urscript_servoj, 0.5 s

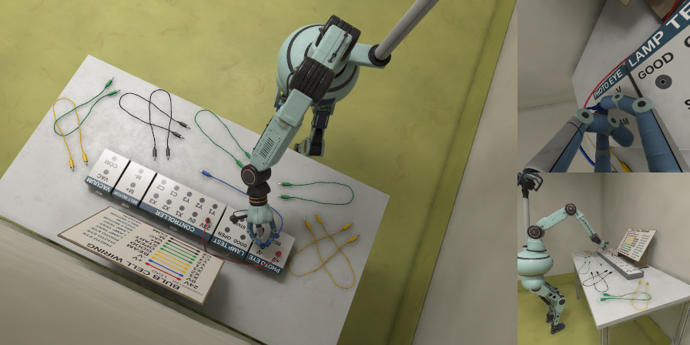R joints 24 45 94 112 36 58, 662 -172 100, 78 21 -58, -61 13 -78, 18, tips 0 28 100, 7 0 139, -16 7 146. Torso joints 269. Base. Camera 881 -323 1531, -31 8 -95, -9 99 11
servoj([0.4268, 0.7803, 1.6449, 1.9494, 0.6347, 1.0090])
rq_move(222)
set_thumb([0.000, 0.028, 0.100])
set_index([0.007, 0.000, 0.139])
set_middle([-0.016, 0.007, 0.146])
set_torso([0.269])
set_base([0.000, 0.000, 0.0000])

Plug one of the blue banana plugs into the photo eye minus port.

servoj([0.4250, 0.8035, 1.6432, 1.9793, 0.6417, 0.9736])
rq_move(249)
set_index([-0.003, 0.002, 0.134])
set_middle([-0.005, 0.003, 0.141])
